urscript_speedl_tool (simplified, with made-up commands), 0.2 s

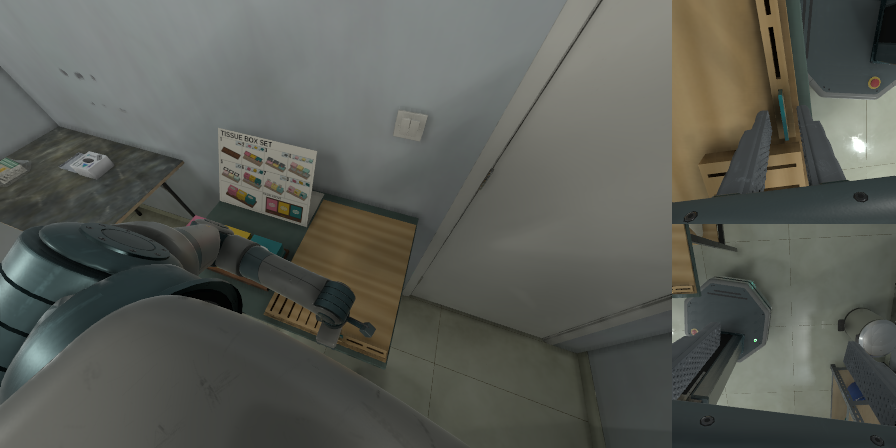R 436 287 12, 0 100 0, 86 0 -52, 128. L -5 787 181, -1 100 0, -34 0 -94, 28. Base. Camera 838, 0 81 59, 100 0 0

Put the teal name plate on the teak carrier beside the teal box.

right: speedl(in_tool([0.000, 0.000, 0.000, 0.00, 0.00, 0.00]), a=5)
right: rq_move(0)
left: speedl(in_tool([0.000, -0.002, 0.023, 0.00, 0.00, 0.00]), a=5)
left: rq_move(200)
set_base([0.000, 0.000, 0.00])
